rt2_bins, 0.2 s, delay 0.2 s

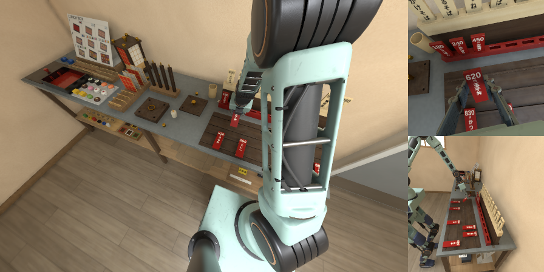R 533 185 136, 42 4 -91, 10 -99 1, 41. Base. Camera -16 161 719, 49 20 -85, 38 -92 0

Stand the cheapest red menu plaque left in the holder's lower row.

0 146 108 133 132 101 123 197 128 128 128
